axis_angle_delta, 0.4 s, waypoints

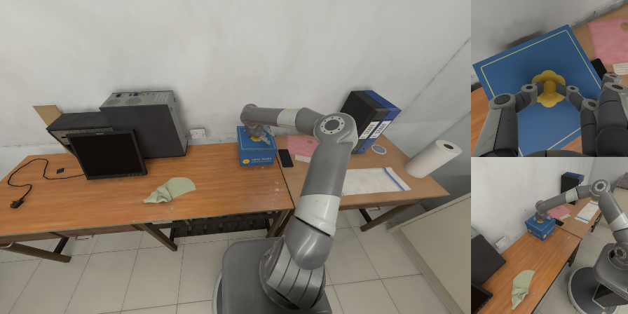R 796 -56 936, 45 -28 -85, -52 -86 0, 19, tips 0 -22 175, 30 106 171, 0 20 178, -30 98 175. Base. Head -5 48. Camera 19 150 1602, 67 -6 -74, -9 -100 0

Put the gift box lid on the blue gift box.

position: 0.1 0.2 -2.2; rotation: -0.58 0.82 -0.02 1.9; gripper: 0.4; thumb: 0.0 2.7 -1.2; index: 0.0 0.2 -0.1; middle: 0.0 -4.6 -2.7; ring: 0.0 -0.2 0.2
base: 0.0 0.0 0.0
